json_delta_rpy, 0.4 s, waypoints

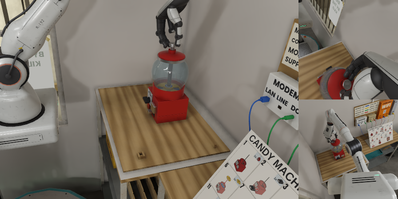R 667 90 359, 13 -30 -94, -37 87 -33, 38, tips 21 36 176, 33 96 177, 9 96 178, -14 57 93, -30 56 84. Base. Camera 248 -882 701, 28 81 -51, 95 -30 5

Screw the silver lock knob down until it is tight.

{"arm": {"position": {"x": 0.3, "y": -0.3, "z": -0.4}, "rotation": {"roll": 0.2, "pitch": 0.4, "yaw": -0.4}, "grip": 0.25, "thumb": {"thumb_x": 0.0, "thumb_y": 4.0, "thumb_z": 0.0}, "index": {"index_x": 0.0, "index_y": -3.0, "index_z": 0.0}, "middle": {"middle_x": 0.0, "middle_y": -4.0, "middle_z": 0.0}, "ring": {"ring_x": -0.1, "ring_y": -0.1, "ring_z": -0.2}, "little": {"little_x": 0.3, "little_y": -0.1, "little_z": -0.2}}, "base": {"forward": -0.1, "left": -0.1, "turn_left": 0.0}}
